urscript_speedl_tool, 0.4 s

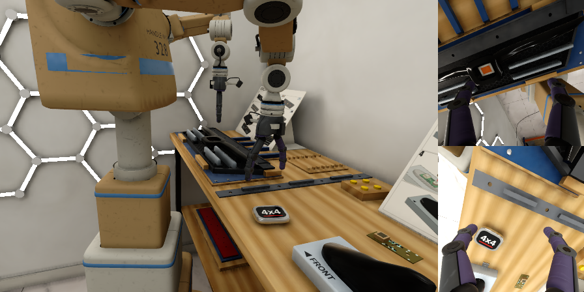R 135 241 633, 0 100 0, 77 0 64, 120, tips 0 -69 146, 0 68 147. L 3 157 983, 0 100 0, 3 0 -100, 126, tips 0 75 146, 0 -74 147. Base. Camera 328, 1 27 96, 100 -3 0

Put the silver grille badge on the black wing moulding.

speedl(in_tool([-0.001, 0.000, 0.000, 0.00, 0.00, 0.00]), a=5) # right
rq_move(12) # right
set_thumb([0.000, 0.000, 0.000]) # right
set_index([0.000, 0.000, 0.000]) # right
speedl(in_tool([0.000, 0.000, 0.000, 0.00, 0.00, 0.00]), a=5) # left
rq_move(0) # left
set_thumb([0.000, 0.000, 0.000]) # left
set_index([0.000, 0.000, 0.000]) # left
set_base([-0.008, -0.004, -0.363])
